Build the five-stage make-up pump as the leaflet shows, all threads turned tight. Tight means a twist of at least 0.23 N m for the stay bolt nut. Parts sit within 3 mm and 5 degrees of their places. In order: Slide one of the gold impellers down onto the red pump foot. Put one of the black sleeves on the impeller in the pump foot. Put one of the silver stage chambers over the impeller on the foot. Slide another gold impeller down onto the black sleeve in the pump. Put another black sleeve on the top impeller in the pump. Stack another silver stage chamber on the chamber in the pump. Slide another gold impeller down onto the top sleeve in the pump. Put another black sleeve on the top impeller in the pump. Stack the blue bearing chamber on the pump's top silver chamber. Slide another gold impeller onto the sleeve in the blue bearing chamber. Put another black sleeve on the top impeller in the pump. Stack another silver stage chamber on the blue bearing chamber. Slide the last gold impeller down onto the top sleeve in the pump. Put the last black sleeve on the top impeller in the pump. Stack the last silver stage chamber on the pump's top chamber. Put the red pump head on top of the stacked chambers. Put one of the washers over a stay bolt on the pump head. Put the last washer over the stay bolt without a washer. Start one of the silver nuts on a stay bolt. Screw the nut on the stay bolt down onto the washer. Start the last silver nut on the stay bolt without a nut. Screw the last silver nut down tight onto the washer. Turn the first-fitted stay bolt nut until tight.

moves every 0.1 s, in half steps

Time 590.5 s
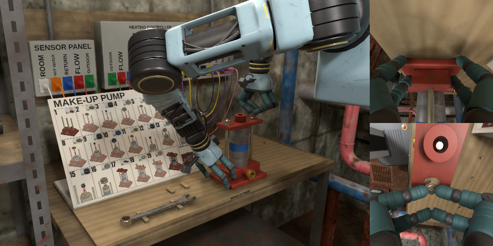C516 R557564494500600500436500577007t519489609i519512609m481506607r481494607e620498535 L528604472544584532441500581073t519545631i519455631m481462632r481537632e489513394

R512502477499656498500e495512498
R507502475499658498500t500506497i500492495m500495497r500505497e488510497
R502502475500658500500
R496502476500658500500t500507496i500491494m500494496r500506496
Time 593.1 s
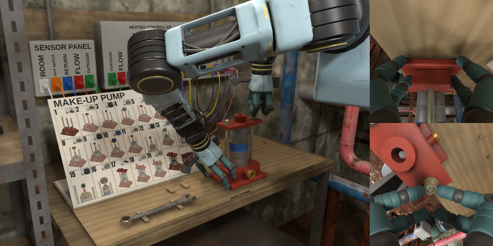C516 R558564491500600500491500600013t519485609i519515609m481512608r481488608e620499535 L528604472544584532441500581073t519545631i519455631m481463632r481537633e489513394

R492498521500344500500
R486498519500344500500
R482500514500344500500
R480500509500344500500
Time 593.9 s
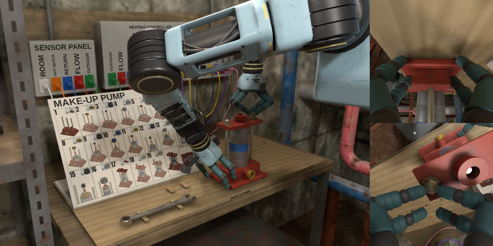C516 R552564495501600500403500476012t519486609i519515609m481514609r481486609e616496535 L528604472544584532441500581073t519545631i519455631m481462632r481537633e489513394

hold
hold
R502500499
R502500499500500500500
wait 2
Rt500505500i500495500m500496500r500505500
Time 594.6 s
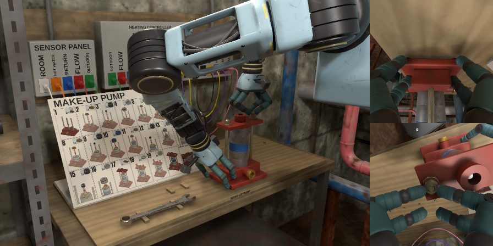C516 R552564495500600500406500467012t519486609i519515609m481514609r481486609e616496535 L528604472544584532441500581073t519545631i519455631m481462632r481537633e489513394

R502500499500502500500
R502502499t500505500m500496500
R502504499500504500500t500499500i500501500m500495500r500505500
Rr500505501
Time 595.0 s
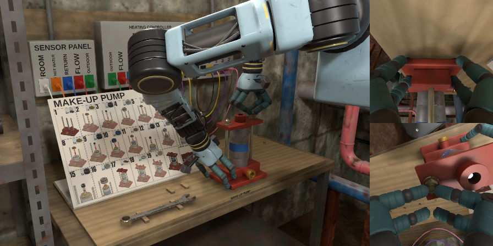C516 R552564495500600500405500468007t519489609i519512609m481510609r481491609e616496535 L528604472544584532441500581073t519545631i519455631m481463632r481537633e489513394

R504504498500512500500m500496501
R511502500500552500500t500501500i500499500m500499500r500501499
R520502500500598500500t500503499i500495498m500496497r500503496
R525502498502636499500t500506497i500491495m500493493r500507493
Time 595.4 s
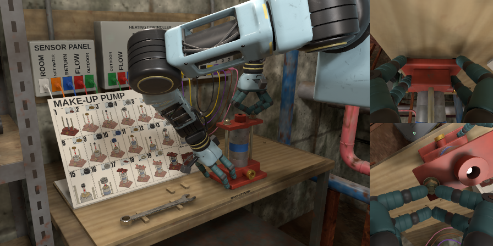C516 R553564495500600499402500482008t519488608i519512608m481507609r481493610e617497535 L528604472544584532441500581073t519545631i519455631m481462632r481537633e489513394

R525502493502650499500t500507496i500490494m500492493r500508493
R525502487500656500500e514506503
R521502484500656500500
R517502479500656500500
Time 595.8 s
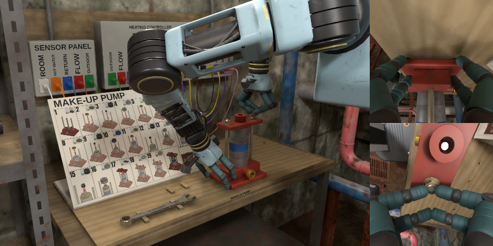C516 R557564494500600500428500570007t519489608i519512608m481506607r481495607e620498535 L528604472544584532441500581073t519545631i519455631m481463632r481537633e489513394

R514502477499656498500t500506496
R508502474499656498500
R503502472499658498500
R498502475500656500500e481508495
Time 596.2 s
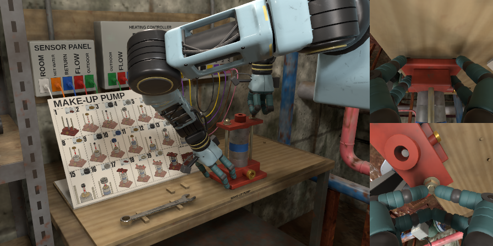C516 R558564490500600500509500600007t519489608i519512608m481506607r481495607e619500535 L528604472544584532441500581073t519545631i519455631m481463632r481537633e489513394

R491502475500656500500
R487502480500656500500
R484502483500648500500
R487502490500606500500
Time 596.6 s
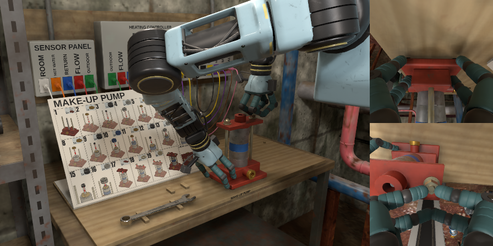C516 R556564487500600500577500564007t519489608i519512608m481506607r481495607e615502534 L528604472544584532441500581073t519545631i519455631m481463632r481537633e489513394

R493502494500558500500
hold
hold
hold
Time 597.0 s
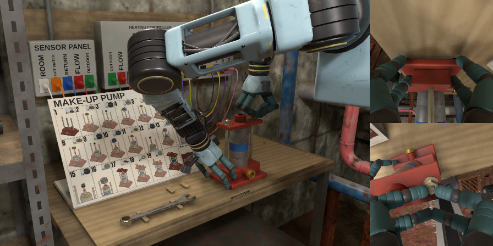C516 R555564486500600501594500533007t519489608i519512609m481506607r481495607e614503534 L528604472544584532441500581073t519545631i519455631m481463632r481537633e489513394

hold
Rt500503498i500495497m500497498r500503498
R504500498498490501500t500499500i500499500m500500501r500500501
R510500502498448501500t500498500i500502500m500502500r500498500
R517500508500400500500t500496500i500504500m500504500r500496500
R519500514500364500500t500497500m500503499r500497499
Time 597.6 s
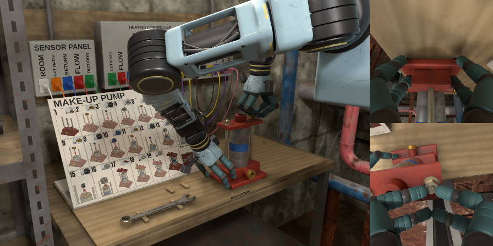C516 R556564487500600500584500554010t519487608i519513608m481508608r481493608e616503534 L528604472544584532441500581073t519545631i519455631m481463632r481537633e489513394

R517500519500350500500t500499500m500504499r500496499
R513500520500346500500i500500501m500504500r500495500e517482504
R508498523500344500500i500499500m500504501r500495501
R503498523500344500500
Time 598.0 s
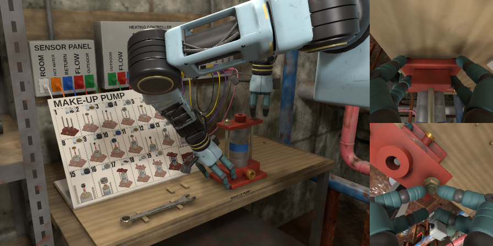C516 R558565490500600500513500599013t519486608i519515609m481512608r481488608e619500535 L528604472544584532441500581073t519545631i519455631m481463632r481537633e489513394

R495498524500344500500m500502501r500498501
R492500521500344500500t500500501
R486500519500344500500m500501501
R482500514500342500500e489486500
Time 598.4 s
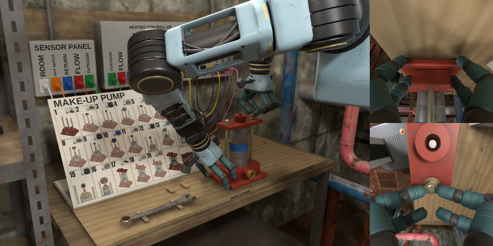C516 R557565494500600500431501572012t519486609i519514609m481514608r481486609e620499535 L528604472544584532441500581073t519545631i519455631m481462632r481537633e489513394

R478498510500342500500
R476498506501344502500
R478498499501352502500
R486500497501394502500
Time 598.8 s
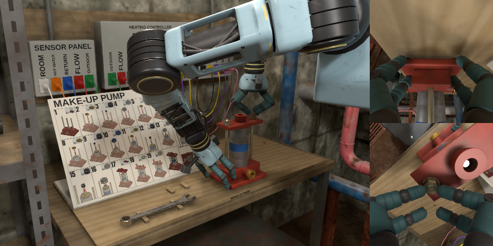C516 R553564495500600500400500491012t519486609i519514609m481514609r481486609e617497535 L528604472544584532441500581073t519545631i519455631m481462632r481537633e489513394

R494500496500442500500
R499500498
hold
hold
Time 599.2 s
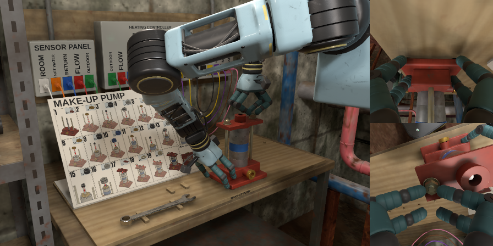C516 R552565495500600500406500466012t519486609i519514609m481514609r481486609e616497535 L528604472544584532441500581073t519545631i519455631m481462632r481537633e489513394

hold
Rt500505500i500495501m500495500r500505501
R502500499500502500500
Rt500505500i500495500m500495500r500505500
R502504499500504500500t500499500i500501500m500495500r500505500
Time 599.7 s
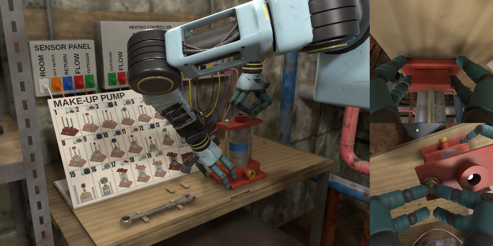C516 R552564495500600499406500467007t519489610i519512610m481510609r481491609e616497535 L528604472544584532441500581073t519545631i519455631m481463632r481537633e489513394

Rm500495500r500505500
R504504498500512500500m500495500r500505500
R511502500502552499500t500504499i500496498m500498498r500502498
R518502501502598499500t500505498i500494497m500497496r500503496
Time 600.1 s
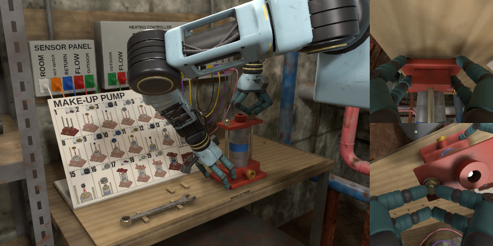C516 R553564495501600500402500482007t519489609i519512609m481507609r481494609e616497535 L528604472544584532441500581073t519545631i519455631m481462632r481537633e489513394

R523502499502636499500t500504498m500498496r500502496e519502505
R525504493500652500500t500504498i500494497m500497497r500503497
R524502490500656500500t500505497i500493496
R521502484500656500500m500496497r500504497
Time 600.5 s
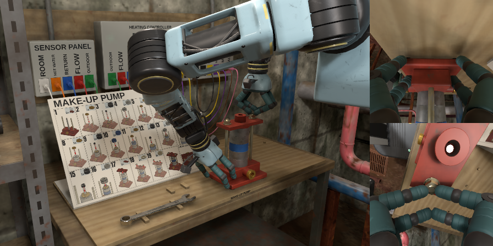C516 R556564494500600499421500561007t519489609i519512609m481506608r481494608e620498535 L528604472544584532441500581073t519545631i519455631m481463632r481537633e489513394

R518502481502656499500
R512502477502658499500t500506496i500491495r500505496
R507502475500658500500m500495496e488508497
R502502475500658500500
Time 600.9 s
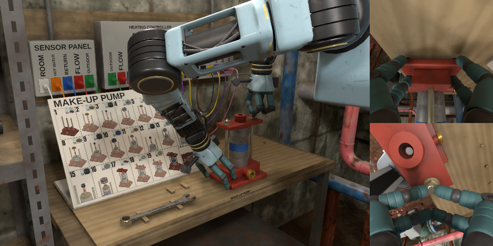C516 R558564491500600500498500600007t519489609i519512609m481506607r481494607e620500535 L528604472544584532441500581073t519545631i519455631m481463632r481537633e489513394

R496502476500656500500t500507496i500490494m500494496r500506496
R492502477499656498500
R487502480499656498500
R484502483498648501500
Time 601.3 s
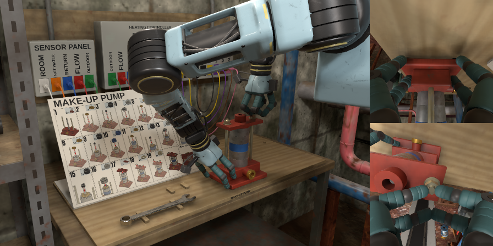C516 R556564487500600500577500564007t519489609i519512609m481506607r481495607e616502534 L528604472544584532441500581073t519545631i519455631m481463632r481537633e489513394

R487502490500608500500
R493502494500560500500
hold
hold
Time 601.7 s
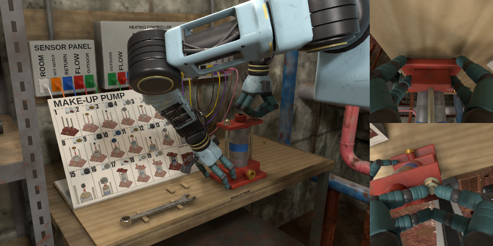C516 R555564486500600500594500533007t519489609i519512609m481506607r481495607e614504534 L528604472544584532441500581073t519545631i519455631m481463632r481537633e489513394

hold
hold
R502500499
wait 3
Rt500504497i500493496m500496497r500504497
R504502498500490500500t500501500i500499500m500499500r500501500
R510502502500448500500t500498500i500502500m500502500r500498500
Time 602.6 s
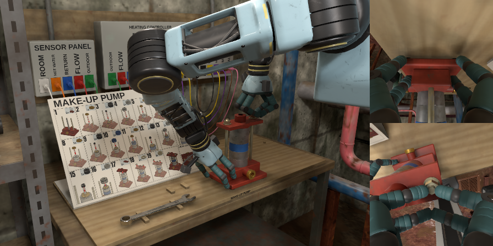C516 R555564486500600500593500536007t519489609i519512609m481506608r481494608e614504534 L528604472544584532441500581073t519545631i519455631m481463632r481537633e489513394

R517502508500400500500t500496500i500504500m500505500r500495500
R519502514498364501500t500495500i500505500
R519500518498350501500
R513500520500346500500i500501500m500501500r500499500
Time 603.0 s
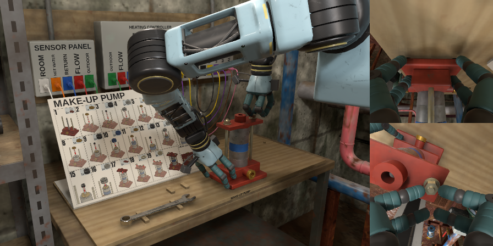C516 R558565489500600500545500589016t519484609i519517609m481511607r481490607e618502535 L528604472544584532441500581073t519545631i519455631m481462632r481537633e489513394

R508498523500344500500t500501500i500498500m500503501r500497501
R501498523500344500500t500501500i500498500m500503501r500497501e511480504
R497498523500344500500m500503501r500496501
R492500521500344500500m500502501
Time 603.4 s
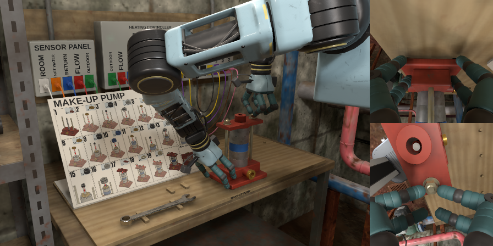C516 R558565492500600500469500595013t519485609i519515609m481513608r481487608e620500535 L528604472544584532441500581073t519545631i519455631m481462632r481537633e489513394

R486500519500344500500
R482500514500344500500
R480500509500344500500
R477498503501342502500e476488495
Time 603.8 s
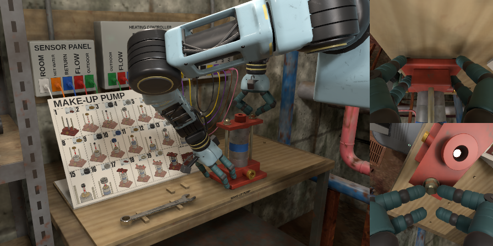C516 R555565495501600500403501524013t519485609i519515609m481514609r481486609e619499535 L528604472544584532441500581073t519545631i519455631m481462632r481537633e489513394

R478498501501352502500
R486498497500394500500
R492500497500442500500
hold
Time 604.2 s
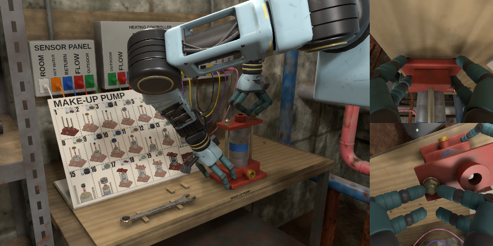C516 R552565495500600500406500467013t519485609i519515609m481514609r481486609e616497535 L528604472544584532441500581073t519545631i519455631m481462632r481537633e489513394

hold
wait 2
Rt500505500i500495500m500495500r500505500
R502500499500502500500
Rt500505500i500495500
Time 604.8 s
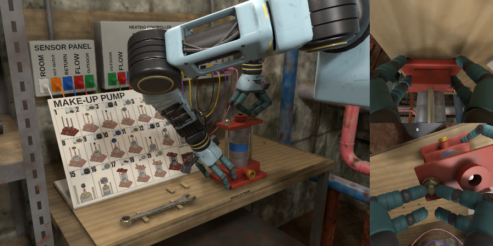C516 R552565495500600500406500466010t519487609i519513609m481512609r481487609e616497535 L528604472544584532441500581073t519545631i519455631m481462632r481537633e489513394

R502502499500504500500t500499500i500501500m500495501r500505501
Rm500495501r500505501
R504504498500512500500m500495500
R511502500500552500500t500502499i500498499m500499498r500501498
